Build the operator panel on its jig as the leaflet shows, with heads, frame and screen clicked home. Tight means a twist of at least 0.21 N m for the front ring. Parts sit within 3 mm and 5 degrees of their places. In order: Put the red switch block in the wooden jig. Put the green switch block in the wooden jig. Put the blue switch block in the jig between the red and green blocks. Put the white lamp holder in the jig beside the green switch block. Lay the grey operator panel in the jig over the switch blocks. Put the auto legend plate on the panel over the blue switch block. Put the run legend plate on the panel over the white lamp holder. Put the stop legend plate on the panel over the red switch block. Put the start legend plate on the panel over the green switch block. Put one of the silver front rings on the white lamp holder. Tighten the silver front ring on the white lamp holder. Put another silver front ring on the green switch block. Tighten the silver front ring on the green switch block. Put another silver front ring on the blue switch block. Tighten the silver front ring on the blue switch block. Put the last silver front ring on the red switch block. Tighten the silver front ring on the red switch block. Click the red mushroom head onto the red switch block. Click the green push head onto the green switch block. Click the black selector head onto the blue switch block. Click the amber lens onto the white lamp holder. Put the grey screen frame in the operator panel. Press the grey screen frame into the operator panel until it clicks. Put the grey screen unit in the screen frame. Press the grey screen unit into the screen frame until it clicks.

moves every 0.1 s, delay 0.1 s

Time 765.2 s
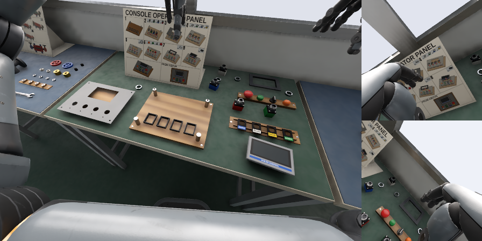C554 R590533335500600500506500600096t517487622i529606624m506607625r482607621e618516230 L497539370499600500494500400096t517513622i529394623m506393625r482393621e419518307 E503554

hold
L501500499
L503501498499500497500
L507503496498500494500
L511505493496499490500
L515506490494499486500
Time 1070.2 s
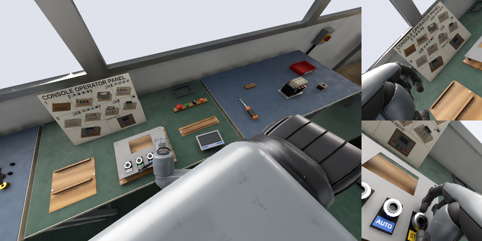C558 R473663306499600502479497598017t516523608i526571609m506543569r487540561e569617270 L366606258500600501513501401019t518479608i526430609m506456575r487460567e402512165 E467557

Rt501499500m500500504r500500504
Rm500500503
Rr500500501
R500500500500493500500
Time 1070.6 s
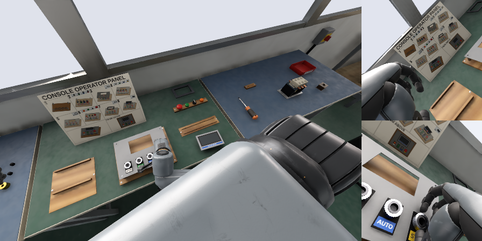C558 R472663306499600502478498598018t517523608i526571609m506543574r487540566e568617270 L366606258500600501513501401019t518479608i526430609m506456575r487460567e402512164 E467557

R500500501499472500500
R500500502499452500500e538473549
R500499502499444500500
R500499502499443500500e526455568
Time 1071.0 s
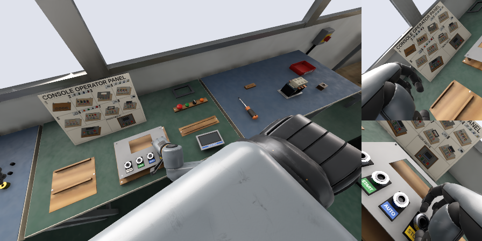C557 R472663307499600502435498576018t517522608i526571609m506543574r487540566e577611281 L366606258500600501513501401019t518479608i526430609m506456575r487460567e402512165 E467557

R498499502499442501500
R497499501498445501500
R498498501498452501500
R498498501498458500500
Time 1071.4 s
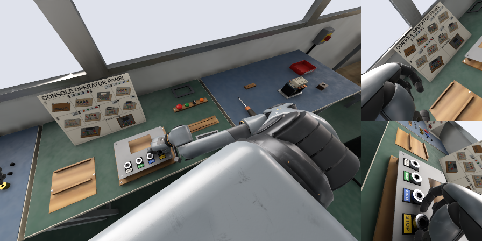C558 R471663306498600501400498502018t517522608i526571609m506543574r487540566e583591310 L366606258500600501513501401019t518479608i526430609m506456575r487460567e402512164 E467557

R499499501499462500500
R499499502499465500500
R499499502499467500500
R498499501499468500500
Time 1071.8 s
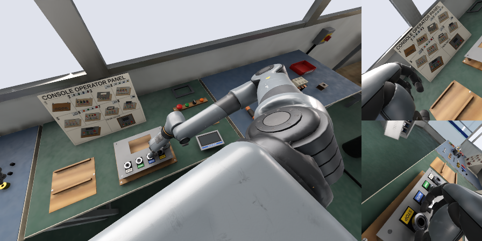C558 R471663306498600500414498449018t517522608i526571609m506543574r487540566e570572331 L366606258500600501513501401019t518479608i526430609m506456575r487460567e402512164 E467557

R499500500499466499500
R499500498499462499500e471504506
R499499497499458499500t500502500i500498500
R500499497499452499500t500505500i499495500
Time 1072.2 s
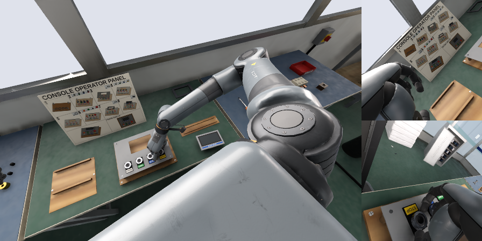C558 R471664306498600499452498412018t517522608i526571609m506543574r487540566e554563339 L366606258500600501513501401019t518479608i526430609m506456575r487460567e402512165 E467557

R500500498499446499500
R499501498499443499500i500501500e450509498
R499500498500447499500t500499500i500499500
R499500499501485499500t500503498i499493497m500500499r500500499
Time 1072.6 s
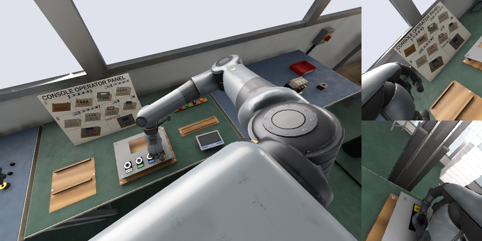C558 R471664305499600497529498404013t517526608i526569609m506543574r487540566e537569338 L366606258500600500513501401019t518479608i526430609m506456575r487460567e402512164 E467557

R500500501501530499500t501510496i499485494m500500497r500500497e523496503
R502500503500552500500t502516494i498482491
R503499504500556500500t503516494m500500497r500500497
R502499503500552500500t505518493i499482491m500500497r500500497e544490498
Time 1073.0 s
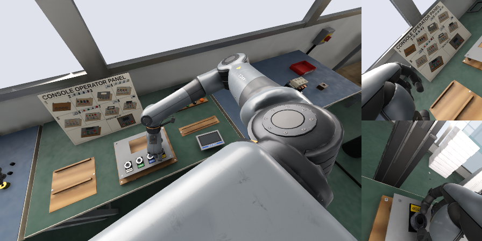C558 R471663305500600498498498400011t515527607i526566608m506543572r487540564e542568339 L366606258500600501513501401019t518479608i526430609m506456575r487460567e402512165 E467557

R501500502500547500500m500500497r500500497
R501500502500543500500m500500497r500500497
R502500500499538501500t506516493i499484492m500500497r500500497
R502499499499534502500t506515493m500500497e540522480
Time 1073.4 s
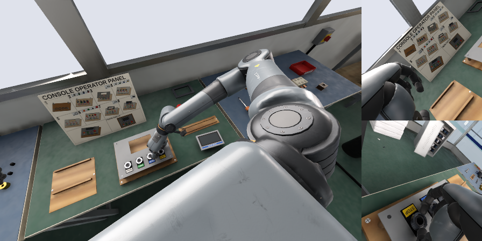C558 R471663307500600499433500426010t514528608i526566609m506543568r487540560e558564338 L366606258500600501513501401019t518479608i526430609m506456575r487460567e402512165 E467557

R502500499500533501500t506513494i499486493m500500497r500501498
R502500498500535501500t505512494i499487493m500501498
R502500497500538501500t505511495i499488495m500501498r500501499
R502500497501542501500t505510495i499489495m500501499r500501499
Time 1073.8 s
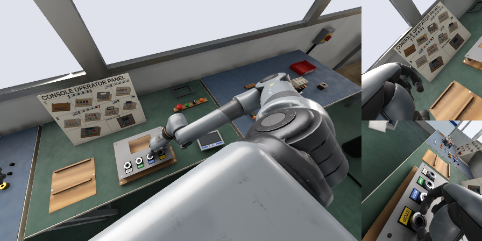C558 R471663306499600499403498475011t515527608i526565609m506544564r487541557e574576326 L366606258500600500513500401019t518479608i526430609m506456575r487460567e402512164 E467557

R502501497501548501500t505510496i499490495r500501499
R502501497501554501500t505509496i499491496
R501501496501557500500i499492496r500501500
R500501496501558500500t504507497i500493497e479548425
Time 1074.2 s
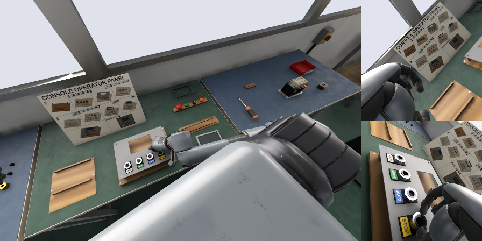C558 R472663307498600501407498537012t515527608i526565609m506545564r486542556e584598300 L366605258500600500513500401019t518479608i526430609m506456575r487460567e402512164 E467557

R499501495501558500500t501503499i500497499e466540433
R499500495501553500500t500499500i500501500r500499500e460531444
R498500497501515500500t500498500e487510483
R497500500501471500500t501497500i500502500
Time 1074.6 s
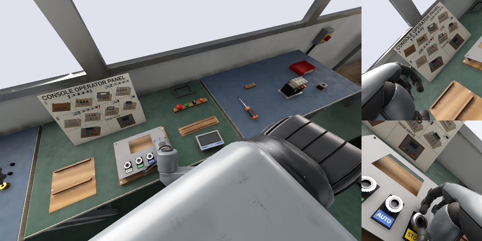C558 R472663306499600501467499595013t515526608i526567609m506545564r486542557e572615272 L366606258500600501513501401019t518479608i526430609m506456575r487460567e402512165 E467557

R500501502500448500500t500497500i500502500e535469555
R501500503499443500500t500496500i500503500
R500499502499443501500i500503500m500500501e517451574
R497498501498444501500t500499500m500500502r500500501
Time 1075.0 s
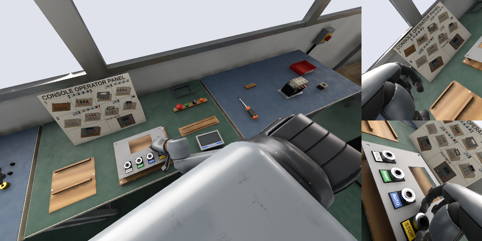C558 R471663306499600502412498547019t515522608i526569609m506545564r487542556e582605290 L366605258500600501513501401019t518479608i526430609m506456575r487460567e401512164 E467557

R497498501498449500500t501500500m500499505r500499505
R497498501498456500500t502501500m500500506r500498506
R499499501498460500500m500500506r500499506
R500499501499463500500m500500504
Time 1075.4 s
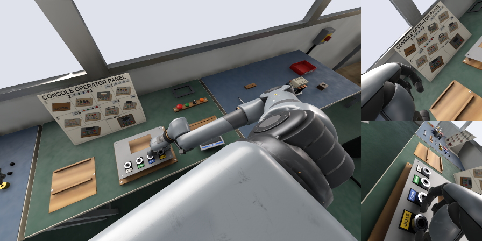C558 R471663306498600500403498475019t516522608i526571609m506544569r487540562e579582320 L366605258500600501513501401019t518479608i526430609m506456575r487460567e402512164 E467557

R499499501499467500500r500500502
R498499501499468500500m500500502r500500502
R498500500499465499500m500500502r500500502
R498500498499460499500m500500502
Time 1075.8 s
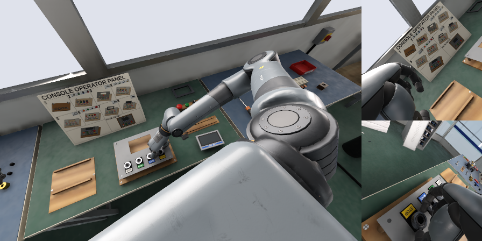C558 R471663307498600500427498431019t517522608i526571609m506544573r487540565e562565336 L366605258500600500513501401019t518479608i526430609m506456575r487460567e402512164 E467557

R498499496499457499500t501502500i500497500r500500501
R499499496499452499500t500505500i499495500m500500501
R500500497499446499500i499495500
R500500497499442499500t500503500i500500499e449509498
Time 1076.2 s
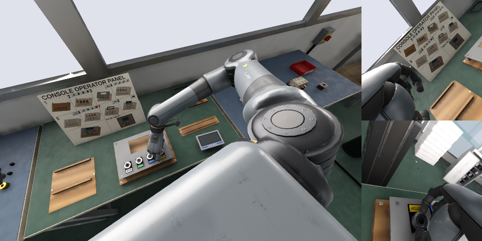C558 R471663306499600499486498401015t517525608i526568610m506544575r487540566e547565339 L366605258500600500513501401019t518479608i526430609m506456575r487460567e402512164 E467557

R500500498500447498500t500499500i500499499
R499500500500486498500t501503498i500492497m500500499r500500499
R499500501500530499500t502510496i499485494m500500497r500500497e523498502
R501500502500552500500t502516493i498481490
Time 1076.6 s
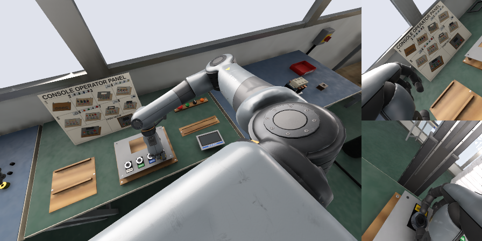C558 R472663305501600498535498406013t517526607i526568609m506544575r487540566e533568339 L366606258500600501513501401019t518479608i526430609m506456575r487460567e403512165 E467557

R502500503500556501500i499483491m500500497r500500497e547491501
R501499502500551500500t504518493i499482491m500500497r500500497
R500500502500545500500m500500497r500500497
R500500502500541500500m500500497r500500497
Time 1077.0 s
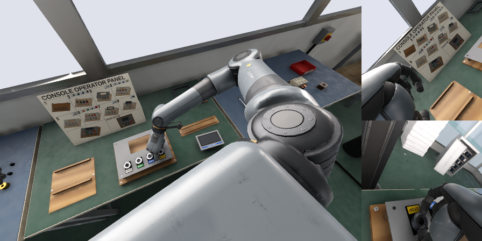C558 R471663306500600498459498409011t514527607i526566609m506544571r487540562e549565339 L366605258500600501513501401019t518479608i526430609m506456575r487460567e401512164 E467557

R501500501500537501500t506516493i499483491m500500497r500500497
R501499499499533502500t506515494i499484492m500500497e539520482
R501500499499532501500t505514494i499485493m500500497r500501498
R502500499500534501500t505512495i499487494m500500497
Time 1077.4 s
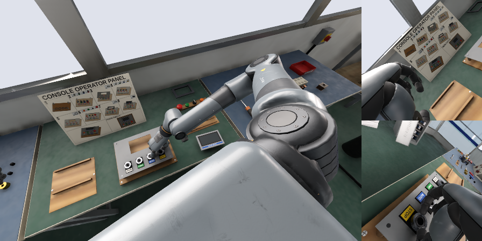C558 R471663306499600499414498449011t515527608i526565609m506544566r487541558e564566335 L366606258500600501513501401019t518479608i526430609m506456575r487460567e402512164 E467557

R502500498501537501500t504511495i499488494m500501498r500501499
R502500497501540500500t504509496i499489495r500501499
R501501497501546500500i499490495r500501499
R501501498501554501500t504508497i499491496
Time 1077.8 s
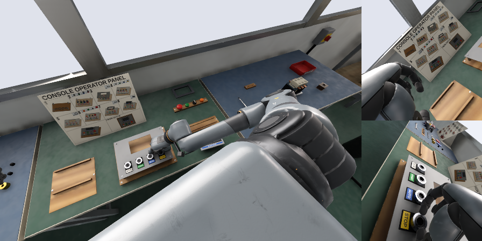C558 R472663306499600500400499503012t515526608i526565609m506545564r487542557e580585317 L366606258500600501513501401019t518479608i526430609m506456575r487460567e402512164 E467557

R502501497501558501500i499492496
R501501497501558500500t504507498i499493497e484551425
R500501497501558500500t502503499i500497499
R500501496502557500500t499500500i500499500e458535439
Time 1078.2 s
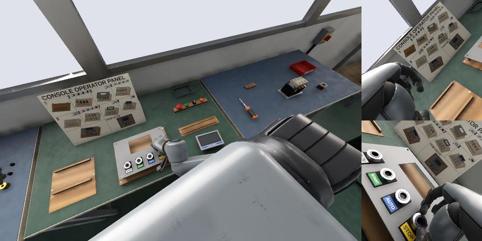C558 R472663307499600501428499570012t515526608i526565609m506545564r486542556e580607286 L366605258500600500513500401019t518479608i526430609m506456575r487460567e401512164 E467557

R499501497502541500500t500499500i500501500e465522460
R499500498501518499500t500498500i500502500
Rt501497500i500502499
Rt500495501i500503500
